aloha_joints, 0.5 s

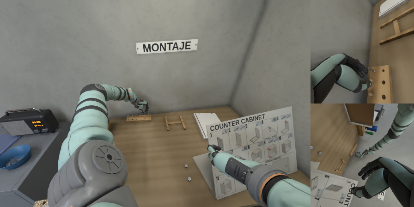R joints 73 24 -55 132 61 -85 10, 337 125 286, 77 29 -57, -35 94 0, 30, tips 12 17 105, 17 60 105, 3 60 106. L joints 48 93 -87 57 -30 34 118, 417 695 68, 1 0 -100, -99 -12 -1, 16, tips 13 -25 104, 20 -54 105, 5 -54 105. Torso joints 321. Base. Head 53 31. Camera 75 76 591, 49 68 -55, 80 -60 -4
[0.842, 1.615, -1.520, 0.988, -0.524, 0.590, 2.056, 0.20, 0.013, -0.025, 0.104, 0.020, -0.054, 0.105, 0.005, -0.054, 0.105, 1.280, 0.410, -0.964, 2.298, 1.068, -1.485, 0.177, 0.37, 0.012, 0.017, 0.105, 0.017, 0.060, 0.105, 0.003, 0.060, 0.106, 0.321, 0.000, 0.000, 0.000, 0.925, 0.543]

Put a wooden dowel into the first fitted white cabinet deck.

[0.842, 1.585, -1.538, 0.948, -0.529, 0.575, 2.102, 0.19, 0.013, -0.025, 0.105, 0.020, -0.054, 0.105, 0.005, -0.053, 0.105, 1.281, 0.410, -0.965, 2.297, 1.068, -1.485, 0.177, 0.37, 0.012, 0.017, 0.105, 0.017, 0.060, 0.105, 0.003, 0.060, 0.106, 0.321, 0.000, 0.000, 0.000, 0.924, 0.544]
